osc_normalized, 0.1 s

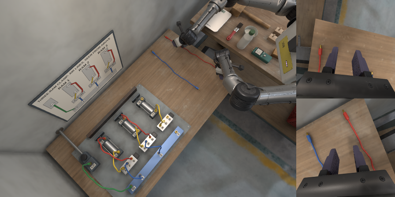R 674 -156 105, 31 -39 -87, -79 -61 0, 36. L 361 73 106, -41 28 -87, 56 83 0, 36. Base. Camera 809 606 1170, 2 -31 -95, -100 -8 0

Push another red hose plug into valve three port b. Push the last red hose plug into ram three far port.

[0.025, -0.060, -0.017, -0.068, -0.063, 0.068, 0.24, -0.023, -0.062, -0.007, 0.050, 0.075, 0.004, 0.24, 0.000, 0.000, 0.000]
